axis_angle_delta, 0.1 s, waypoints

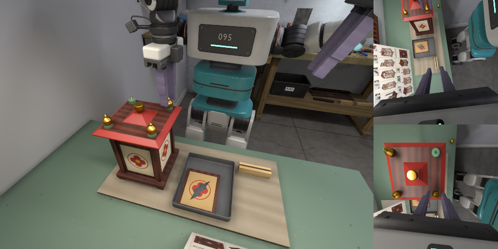R 422 -102 279, 0 0 -100, -100 5 0, 36. L 374 258 409, 3 -31 -95, -99 -11 0, 28. Base. Camera 840 122 552, -73 -28 -62, -37 93 1

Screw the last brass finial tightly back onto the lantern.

right position: -1.5 -5.2 2.6; rotation: 0.00 -0.01 1.00 11.0; gripper: 4.0
left position: 0.0 -0.1 0.0; rotation: 0.68 -0.67 0.30 0.2
base: 0.0 0.0 0.0
